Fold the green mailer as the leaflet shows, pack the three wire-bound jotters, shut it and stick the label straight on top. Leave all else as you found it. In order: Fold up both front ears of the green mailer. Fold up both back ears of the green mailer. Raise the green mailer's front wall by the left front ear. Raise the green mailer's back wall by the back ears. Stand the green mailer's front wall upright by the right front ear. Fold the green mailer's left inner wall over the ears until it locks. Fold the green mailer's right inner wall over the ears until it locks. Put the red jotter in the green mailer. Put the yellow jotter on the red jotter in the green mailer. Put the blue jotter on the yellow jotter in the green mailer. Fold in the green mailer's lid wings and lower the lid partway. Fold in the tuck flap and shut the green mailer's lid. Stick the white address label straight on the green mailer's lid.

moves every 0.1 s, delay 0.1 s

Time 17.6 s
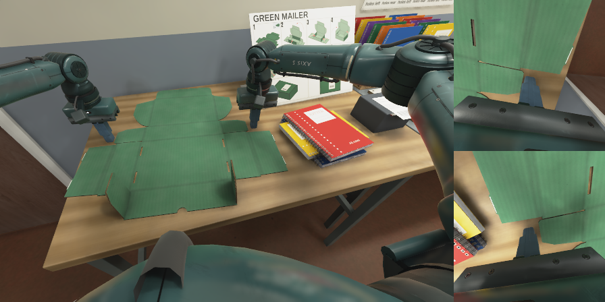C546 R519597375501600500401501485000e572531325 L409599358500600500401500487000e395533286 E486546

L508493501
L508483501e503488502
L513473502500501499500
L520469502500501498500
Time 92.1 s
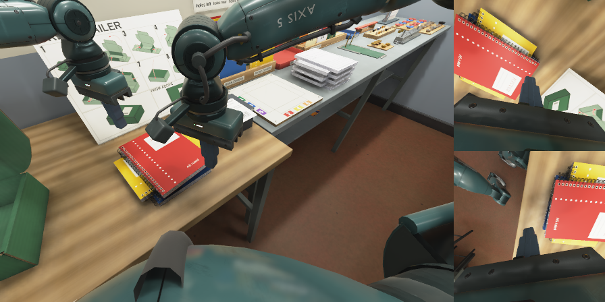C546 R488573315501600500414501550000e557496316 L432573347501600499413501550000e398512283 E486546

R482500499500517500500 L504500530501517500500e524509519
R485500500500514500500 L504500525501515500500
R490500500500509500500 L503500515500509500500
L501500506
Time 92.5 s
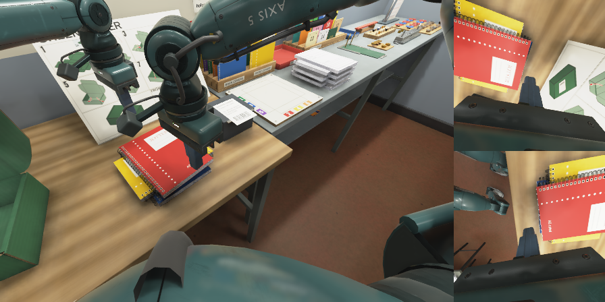C546 R481573315501600499427501569000e551494315 L434573359501600499427501568000e407516289 E486546

hold
hold
hold
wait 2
L499499499
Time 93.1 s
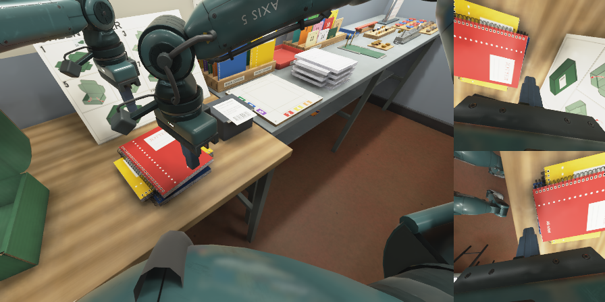C546 R480573315501600499428501570000e551494315 L434573359501600499428501569000e407516289 E486546

hold
hold
hold
R499510502 L500513497
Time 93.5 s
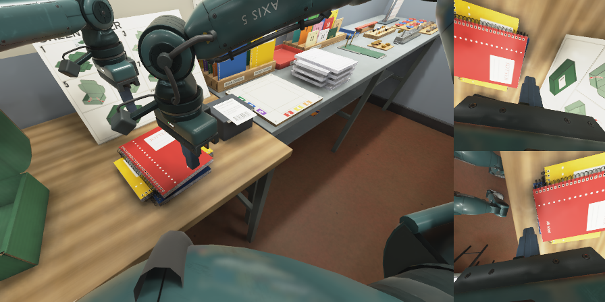C546 R480573315501600499428501570000e551494315 L434573359501600499428501569000e407515289 E486546

R497520504e491506504 L500527495
R497528503 L499535496
R498531501 L500534498
R499529501 L502530499
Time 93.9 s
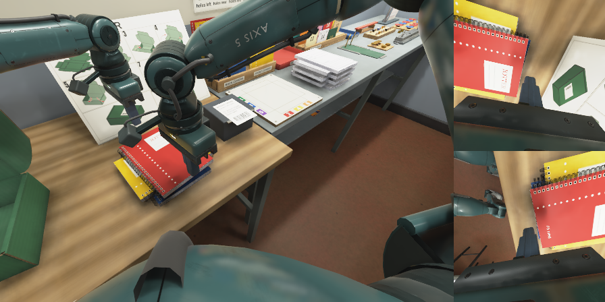C546 R480584316501600499428501570000e547498318 L434585357500600499428501569000e404521289 E486546

R498524502 L503524498
R495513505 L505513495e499500499
R493504506 L507504493e498497498
R495500505 L505499495e498497498
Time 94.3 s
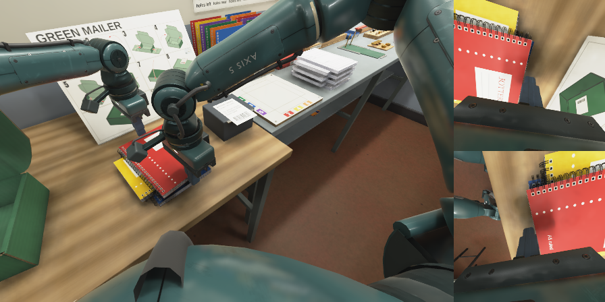C546 R478590318501600499428501570000e544502320 L436592356500600500428500569000e403523289 E486546

hold
R498500502 L503500498
hold
R498497502 L503498498
R497486503 L504486498
R497471504501499501500 L504471497
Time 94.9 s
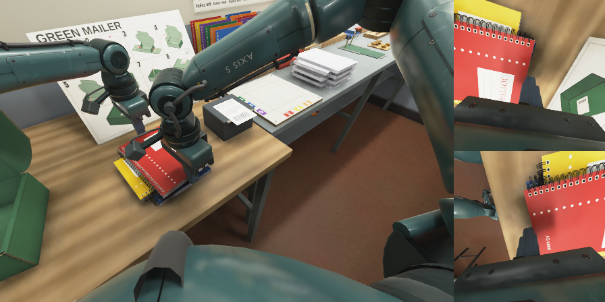C546 R478590318502600499428502569000e544502319 L435591355500600500427500569000e403522289 E486546

R498462506501497501500 L502462495499497499500
R501461508501493501510e512485492 L500463492499494499510e497480492
R505474512501488502507 L496476487499488499507
R507488514501484502509 L494490482499484499509
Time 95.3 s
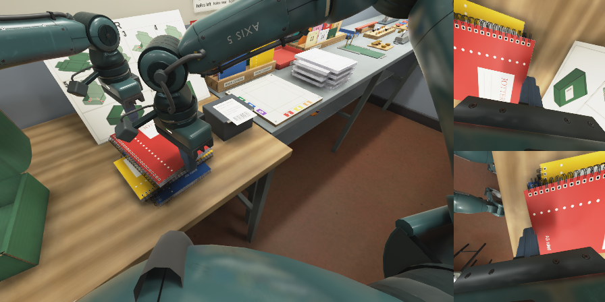C546 R479576319503600498423503564003e549497317 L433577355499600501423499564002e401515286 E486546

R507496515501481502500 L495499479498482498500
R506497514501480502510 L495499477498481498509
R505496513501480503500 L497498473499481498500
R503496511501481503506 L498498470499481498507e481491480
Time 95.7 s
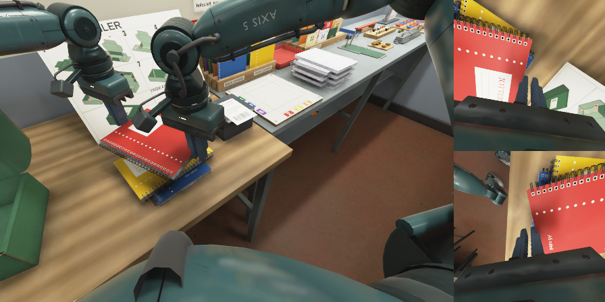C546 R484575323503600499409504542008e554500319 L429576347499600500409498541008e393512279 E486546

R502496508501481503500 L499498467499481498500e481490478
R500496506501480503507 L501498464499482498506e481492477
R499496503501480503500 L501497461499481498500e480493474
R497495500500480503507 L503497457499481497507e481493472
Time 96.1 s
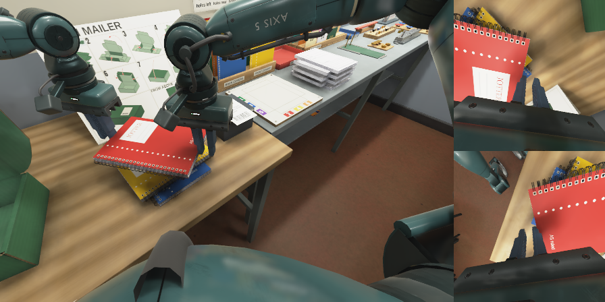C546 R487575326503600499401503515015e558502320 L426576333498600501401498515015e385509269 E486546

R496495496500480503500 L503496453499481497500
R494495492500480503506 L505496451499481498506
R493495489500482503500e499497499 L506496452499482498500
R493495489500484503500e498497499 L507496457500485498500
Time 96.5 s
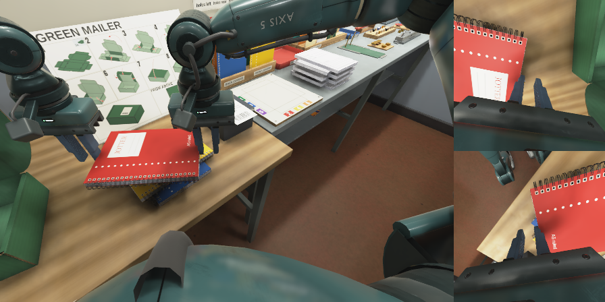C546 R488573324503600499401503488021e559502320 L425575314498600500401498487021e377507256 E486546

R493496492500490503500 L506497473500491498500
R495498495500496502500 L505498490
hold
hold
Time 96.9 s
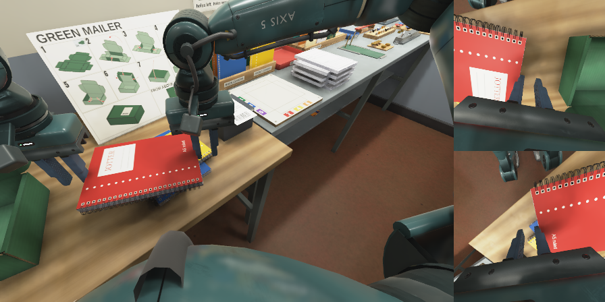C546 R487573322503600500403503476022e558502320 L425575305498600500403498476022e375507252 E486546

hold
R495498499 L504498501500500498500 B499503501
B499507503
B498512506
R495498498 B496516509
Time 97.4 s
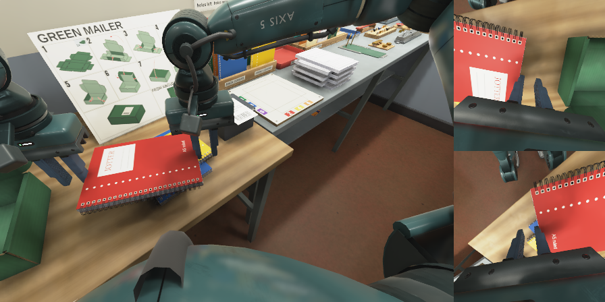C546 R487573322503600500403503476022e557502320 L425575305499600500403498475022e374507251 E486546

B495520511
B494524512
B494528514
B493532516
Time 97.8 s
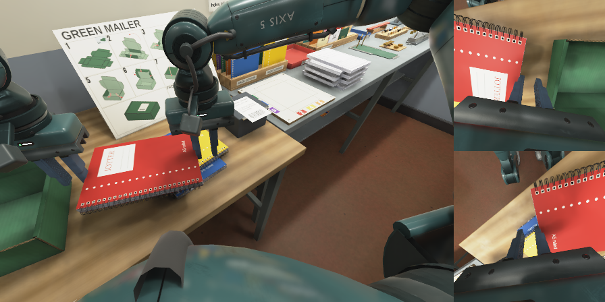C546 R487573322503600500403503476022e556502319 L425575305499600499403498475022e373507250 E486546

B492535517
B491536518
B491538519
B491538520
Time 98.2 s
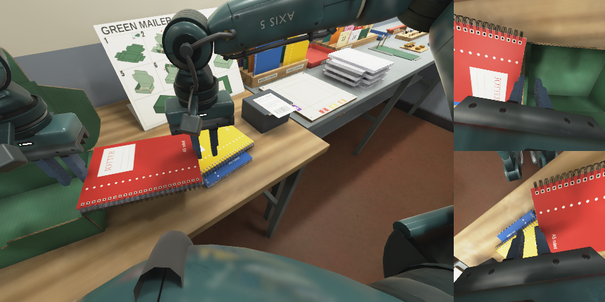C546 R487573322503600500403503476022e556502319 L425575305499600499403499475022e373507250 E486546

B491539520
B491539520
B491538519
B491536519
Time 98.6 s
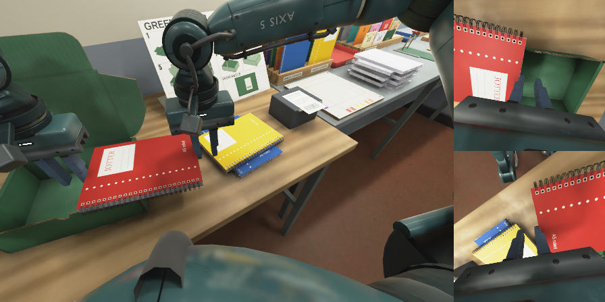C546 R487573322503600500403503476022e556502319 L425575305499600499403499475022e373507250 E486546

B491534518
B492532516
B493529514
B495525513
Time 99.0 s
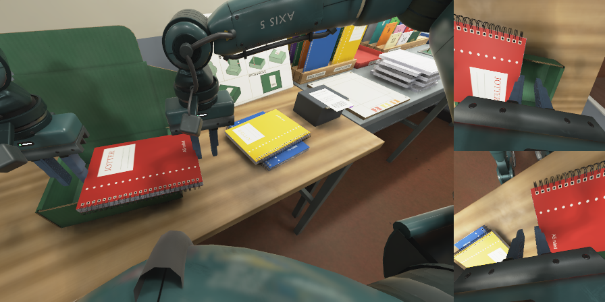C546 R487573322503600500403503476022e557502320 L425575305499600499403499475022e374507250 E486546

B496521511
B496517509
B497512506
B498507504
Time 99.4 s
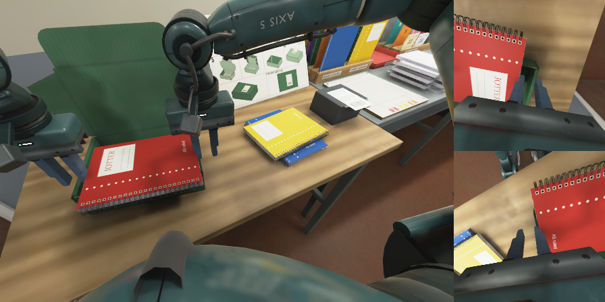C546 R487573322503600500403503476022e558502320 L425575305499600499403499475022e375507251 E486546

hold
hold
R495499501 L503499504
R491502513500501502500 L498500518500502498500
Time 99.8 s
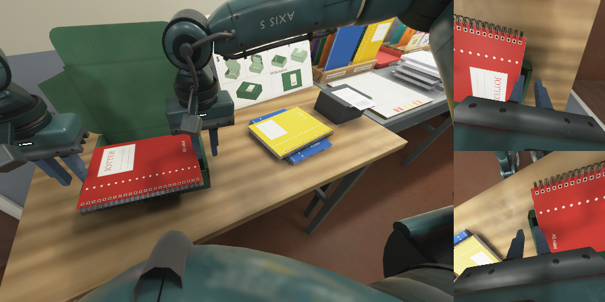C546 R487573322503600500403503476022e558502320 L425575305499600499403499475022e375507252 E486546

R486506526500502502500 L493502533
R483509534500502502500 L490503542500503498500
R484511533500502502500 L491504541501503498500e511503522
R488513522 L495506528
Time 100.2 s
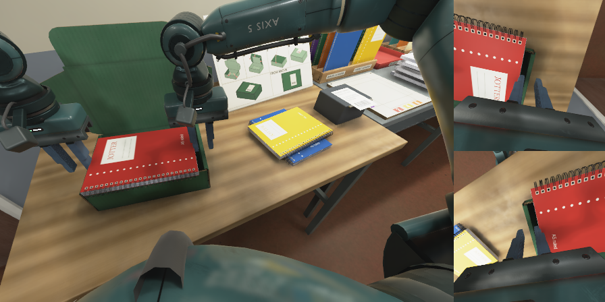C546 R483576333503600499402503479022e553507322 L421576318499600499402499478022e378508259 E486546

R493515510 L501508515
R500511503 L508507506501501499500
R504505501 L512505504
R503503500 L510508502
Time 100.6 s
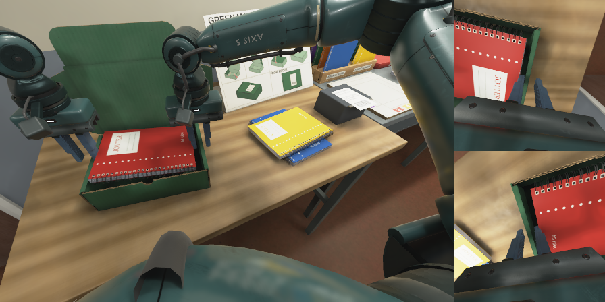C546 R483582338503600500402503480023e553510324 L420579323499600499402499479022e380509263 E486546

R499507499 L506515502
R496516499500500502500 L503524502
R495523499e495508503 L503529502
R494524500 L503530503
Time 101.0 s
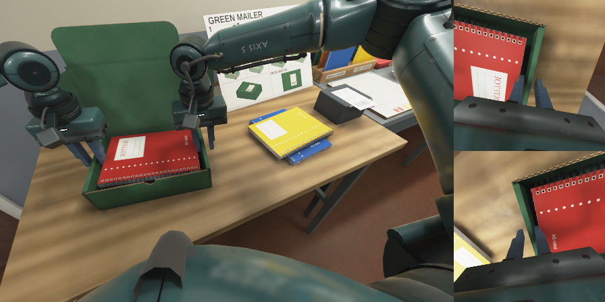C546 R484587338502600500402502480023e553513325 L421587324499600499402499479022e380513265 E486546

R494521502 L502526504
R494516503 L503518505
R495510502 L504511505e503503505
R496504500 L504504504
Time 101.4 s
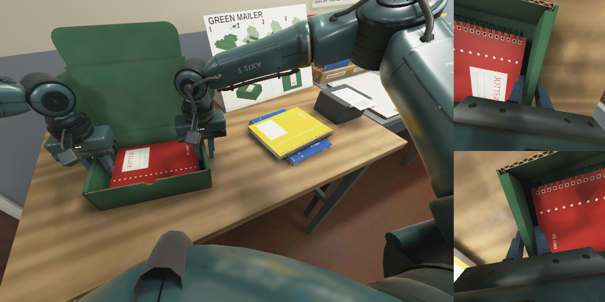C546 R483596340503600500402502480022e551517326 L421597325499600499402499479022e380517268 E486546

hold
hold
R499500500 L501501502
R501498501 L498499501
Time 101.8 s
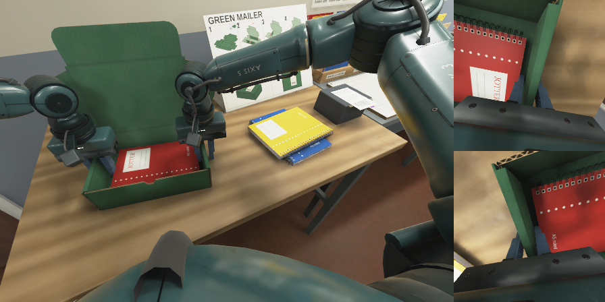C546 R483596340502600500402502480023e552517326 L421597325499600499402499480023e380516268 E486546

R501485501 L498485501
R501468500 L499468500
R501454500 L500455500
R503451501500500500496e506476492 L503452500500500500496e503479492
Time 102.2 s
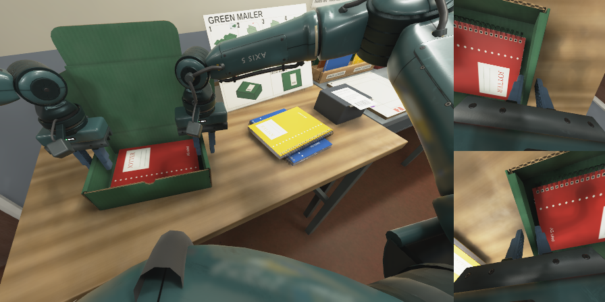C546 R484585340501600500402501480024e554512324 L420586325500600500402500480024e380513265 E486546

R517464507500498500500e517482492 L519463502500498500500e511480503
R535480512500496500495 L538479503500496500496e519484515
R546493516500495500500 L550492504499494500500e525488524
R549497517500494500495 L554495505499493500496e529489526
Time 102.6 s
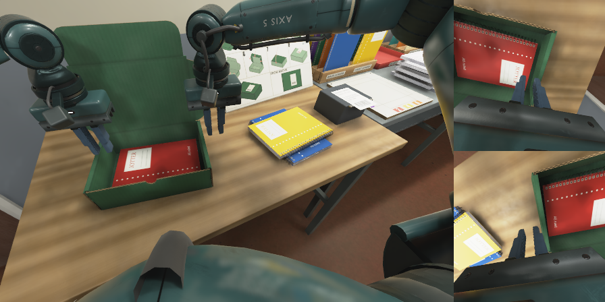C546 R496574344500600500403500475017e565508321 L433576326500600500403500475016e386506269 E486546

R549499517500493499500 L554497504500493500500e532491526
R550499517500493499497 L555498504500494500497e534492525
R550498517500494500500 L554497504500494500500e536493524
R550499517500494500500 L554497504500494500500e539494523
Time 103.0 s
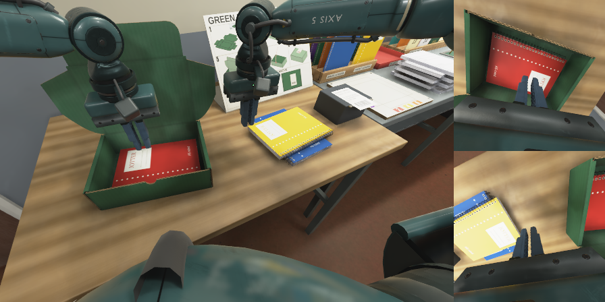C546 R516574351500600500406500466007e582510317 L456574328500600499406500466009e401502280 E486546

R549499517500494499500 L554498504500494500500e540496520
R548499517500494499493 L553498505500494499491e541498518
R546498516500494500500 L551498504500494499500e540499516
R540499513500495500500 L544497504500495500500e536500512
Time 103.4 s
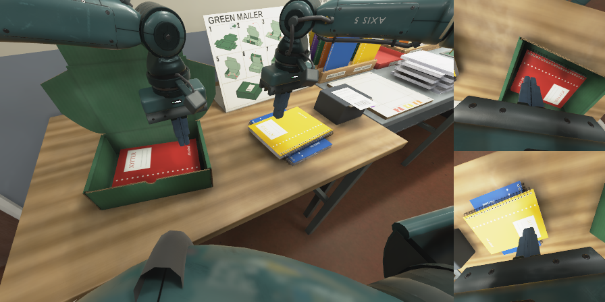C546 R537573358500600500409500458000e594514311 L478573330500600499409500457000e418501288 E486546

R524499508 L527499502500497500500
R509500503500499499500
hold
hold
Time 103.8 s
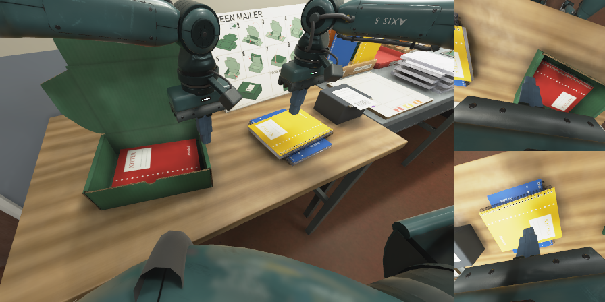C546 R543573360501600500411501455000e597515309 L485573331500600499411500455000e424501290 E486546

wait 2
R499500500
hold
R499500500
hold
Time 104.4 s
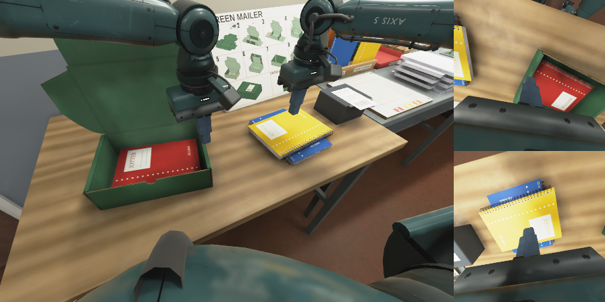C546 R543573360501600500411501455000e597515309 L485573331500600499411500455000e424501290 E486546

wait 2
B500499501
B501495501
B502489503
L501500500 B503482504
B504476505
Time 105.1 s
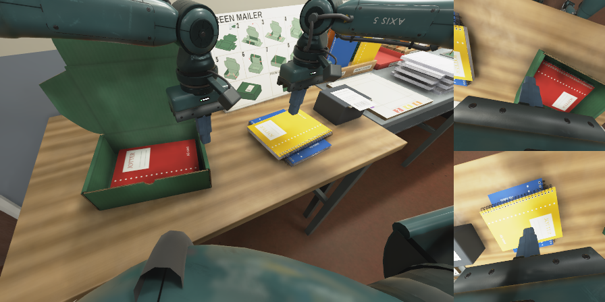C546 R543573360501600500411501455000e598515310 L485573331501600499411500455000e425501290 E486546

B505472506
B506468507
B506465508
B506463509
